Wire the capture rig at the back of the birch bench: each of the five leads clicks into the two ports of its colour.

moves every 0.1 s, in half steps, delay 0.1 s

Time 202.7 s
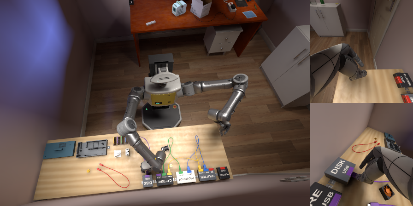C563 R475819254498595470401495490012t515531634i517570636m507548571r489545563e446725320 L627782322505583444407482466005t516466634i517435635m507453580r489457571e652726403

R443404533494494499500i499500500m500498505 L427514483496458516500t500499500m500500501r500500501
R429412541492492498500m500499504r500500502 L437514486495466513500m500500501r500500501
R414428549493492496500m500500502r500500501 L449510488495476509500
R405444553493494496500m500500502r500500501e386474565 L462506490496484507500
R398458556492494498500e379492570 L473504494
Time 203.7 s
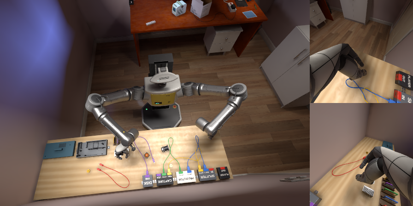C563 R430785278509589455403498476012t515531634i516571636m507546579r489544571e389711359 L604787316517582445435468431004t516464634i517435636m507453580r489457571e638717377

R395478559493492496500m500501501e394586618
R394478560490494497500
R393478562492494498500
R399478559493494496500
R411482549495496497500
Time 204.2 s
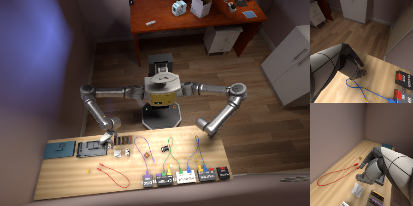C563 R402779294516585449405499469012t515531634i516571636m507547580r489544571e362736393 L604787316517582445435468432004t516464634i517435636m507453580r489457571e638717377

R427484542496498498500
R446486532496498498500
R462490523
R479494513e498524517
R489496508
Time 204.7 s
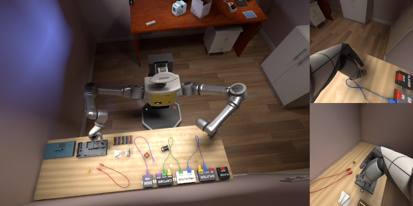C563 R385775303520582447406500466012t515531634i516571636m507547580r489544571e357756412 L604787316517582445435468431004t516464634i517435636m507453580r489457571e638717377

hold
hold
hold
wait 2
R504496502 L503500504
R505496503
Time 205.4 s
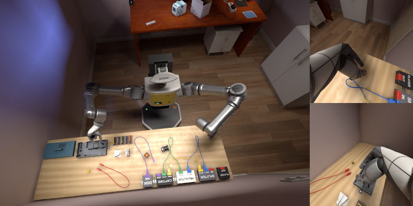C563 R382775304519582447406500466012t515531634i516571636m507547580r489544571e356758413 L604787316517582445435468432004t516464634i517435636m507453580r489457571e638717377

L504500502
hold
hold
hold
B500494494
B501481482
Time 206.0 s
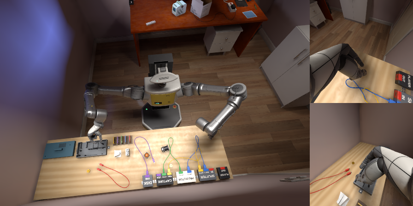C563 R383775304519582447406500466012t515531634i516571636m507547580r489544571e356758413 L604787316517582445435468431004t516464634i517435636m507453580r489457571e638717378

L495498502500500500500 B501465468
L488494500 B501453458
B501448452
B502450453
B501458460
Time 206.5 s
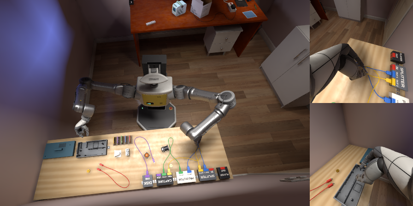C563 R349775319513582445402500478012t515531634i516571636m507547580r489544571e336758430 L570787303510582443427468440004t516464634i517435636m507453580r489457571e612717360

B501471473
B501487487
B502490489
B506479478
B509463464
